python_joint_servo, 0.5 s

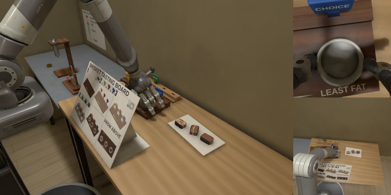R joints 2 36 -7 120 24 5 64, 605 -89 57, 33 -8 -94, -14 -99 4, 74, tips 0 -53 176, 30 95 177, 0 45 178, -30 95 176. Torso joints 833. Base. Camera 34 -770 651, 54 65 -54, 76 -65 -1
arm.servo_j([0.033, 0.633, -0.128, 2.089, 0.416, 0.095, 1.124])
arm.gripper.move(0.074)
arm.move_thumb(0.000, -0.053, 0.176)
arm.move_index(0.030, 0.095, 0.177)
arm.move_middle(0.000, 0.045, 0.178)
arm.move_ring(-0.030, 0.095, 0.176)
torso.move(0.833)
base.move(0.000, 0.000, 0.000)

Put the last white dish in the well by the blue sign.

arm.servo_j([0.044, 0.645, -0.115, 2.088, 0.422, 0.078, 1.124])
arm.gripper.move(0.059)
arm.move_thumb(0.000, -0.047, 0.176)
arm.move_middle(0.000, 0.035, 0.177)
arm.move_ring(-0.030, 0.096, 0.176)
